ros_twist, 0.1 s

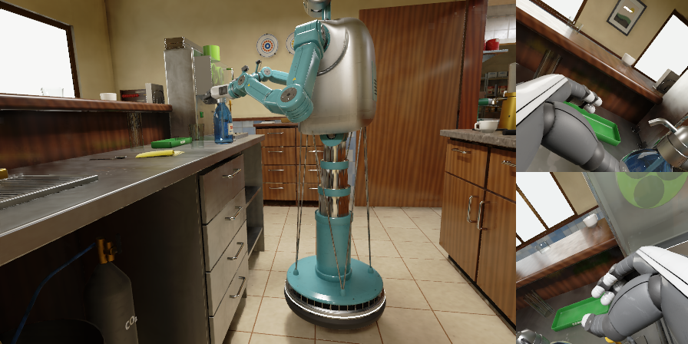R 565 -117 1198, -1 93 -37, 100 -2 -8, 24, tips 15 27 124, 21 66 126, 4 66 125. L 464 198 1114, 54 -80 -25, -83 -56 0, 96, tips 16 12 123, 21 -106 124, 4 -106 126. Base. Camera -274 1358 1026, 43 -89 -18, -90 -43 -4

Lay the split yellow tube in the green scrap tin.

right_twist: {linear: {x: 0.025, y: -0.126, z: -0.113}, angular: {x: 0.77, y: -0.20, z: -0.03}}
right_gripper: {position: 0.024}
right_thumb: {thumb_x: 0.000, thumb_y: 0.000, thumb_z: 0.000}
right_index: {index_x: 0.000, index_y: 0.000, index_z: 0.000}
right_middle: {middle_x: 0.000, middle_y: 0.000, middle_z: 0.000}
left_twist: {linear: {x: 0.002, y: 0.013, z: 0.036}, angular: {x: 0.00, y: 0.00, z: 0.00}}
left_gripper: {position: 0.096}
left_thumb: {thumb_x: 0.000, thumb_y: 0.000, thumb_z: 0.000}
left_index: {index_x: 0.000, index_y: 0.000, index_z: 0.000}
left_middle: {middle_x: 0.000, middle_y: 0.000, middle_z: 0.000}
cmd_vel: {linear: {x: 0.000, y: 0.000}, angular: {z: 0.00}}
